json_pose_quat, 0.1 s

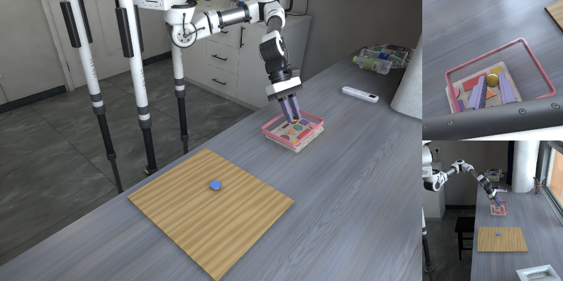R 751 -197 876, 51 -31 -80, -53 -85 -1, 23. Base. Camera 838 -1024 1362, -34 73 -59, 91 42 0
{"arm": {"position": [0.751, -0.197, 0.876], "rotation": [0.081, 0.912, -0.263, 0.304], "gripper": 0.023}, "base": [0.000, 0.000, 0.000]}

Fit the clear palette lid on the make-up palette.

{"arm": {"position": [0.756, -0.159, 0.860], "rotation": [0.080, 0.912, -0.263, 0.304], "gripper": 0.015}}
